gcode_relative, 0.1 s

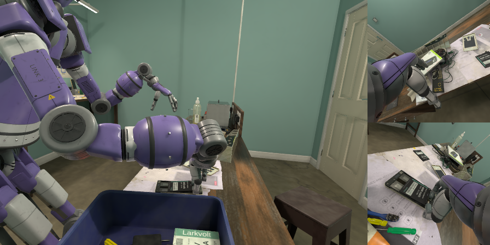R 503 -233 10, 0 0 -100, 25 97 0, 8, tips 17 30 106, 18 64 108, 7 43 74, -10 40 66. L 484 257 191, 0 0 -100, -94 34 0, 96, tips 15 12 123, 21 -106 124, 4 -106 125, -13 -107 122. Base. Camera 309 -752 329, 27 94 -20, 96 -27 5

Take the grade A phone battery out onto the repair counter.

T1 G91 G1 X-2.9 Y5.8 Z7.9 A0.0 B0.0 C0.0 S8.8
